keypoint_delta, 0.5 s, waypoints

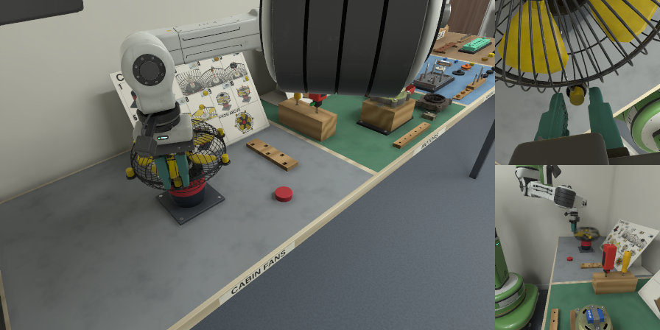R -162 368 470, 0 100 0, 99 0 16, 24. Base. Camera 531, -4 59 81, 100 7 0

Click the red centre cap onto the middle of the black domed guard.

R514473498466500494534500505 B500500500
